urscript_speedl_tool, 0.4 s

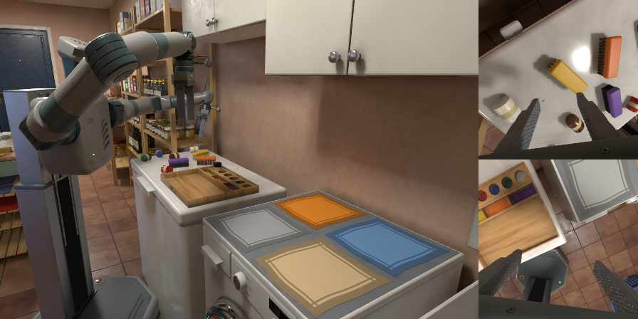R -190 158 1109, 0 100 0, -6 0 -100, 128. L -244 383 1894, -16 92 -35, 16 -33 -93, 65. Base. Camera 505, 0 27 96, 100 0 0

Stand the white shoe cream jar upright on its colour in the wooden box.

speedl(in_tool([0.000, 0.000, 0.000, 0.00, 0.00, 0.00]), a=5) # right
rq_move(0) # right
speedl(in_tool([-0.017, -0.080, -0.025, 0.19, -0.19, -0.29]), a=5) # left
rq_move(119) # left
set_base([0.000, 0.000, 0.000])
